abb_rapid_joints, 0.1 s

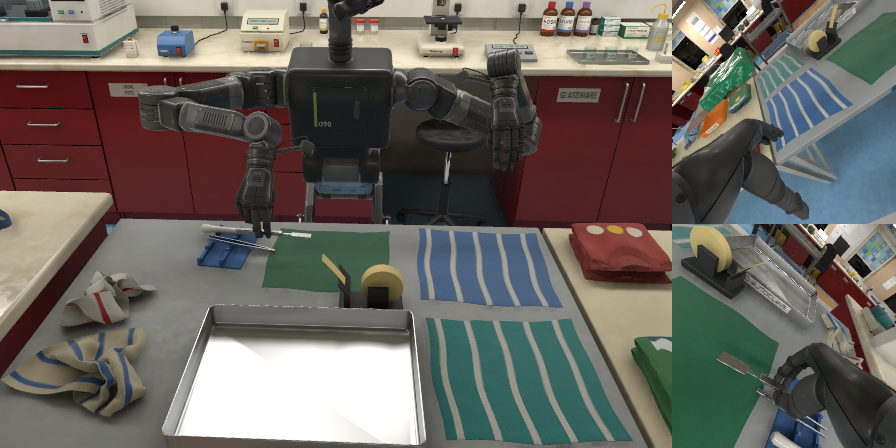R joints 106 42 -93 111 -121 79 -104, 552 -147 864, -1 0 -100, 100 -7 -1, 7, tips 15 35 124, 24 57 125, 7 58 125, -10 42 56, -22 42 51. L joints 6 64 54 139 84 -110 28, 315 394 953, 0 0 -100, -100 0 0, 96, tips 15 12 123, 21 -106 124, 4 -106 125, -13 -107 122, -28 -104 102. Torso joints 169. Base. Camera 1634 67 1520, -86 -4 -51, -5 100 0
T_ROB_R: MoveAbsJ [106.4,42.4,-93.3,110.8,-121.2,78.7,-104.0], vmax, fine, tool0;
T_ROB_R: g_MoveTo 7.3;
T_ROB_R: Set_thumb [15.0,34.8,123.7];
T_ROB_R: Set_index [24.2,56.7,125.4];
T_ROB_R: Set_middle [6.9,57.6,124.7];
T_ROB_R: Set_ring [-9.9,42.3,55.8];
T_ROB_R: Set_little [-22.0,42.0,50.6];
T_ROB_L: MoveAbsJ [5.8,64.3,54.2,138.7,84.1,-110.3,28.3], vmax, fine, tool0;
T_ROB_L: g_MoveTo 96.0;
T_ROB_L: Set_thumb [15.0,12.0,123.1];
T_ROB_L: Set_index [21.1,-105.7,124.2];
T_ROB_L: Set_middle [4.0,-106.2,125.3];
T_ROB_L: Set_ring [-12.6,-106.9,121.5];
T_ROB_L: Set_little [-28.2,-104.4,102.2];
Set_torso [169.1];
Set_base [0.0,0.0,0.0];

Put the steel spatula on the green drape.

T_ROB_R: MoveAbsJ [106.1,36.3,-92.9,111.1,-122.0,81.4,-99.3], vmax, fine, tool0;
T_ROB_R: g_MoveTo 0.0;
T_ROB_R: Set_thumb [16.0,48.5,119.1];
T_ROB_R: Set_index [22.8,49.8,122.6];
T_ROB_R: Set_middle [5.5,52.1,121.6];
T_ROB_R: Set_ring [-10.4,41.7,56.5];
T_ROB_R: Set_little [-21.4,41.6,50.8];
Set_base [0.0,-0.1,0.0];
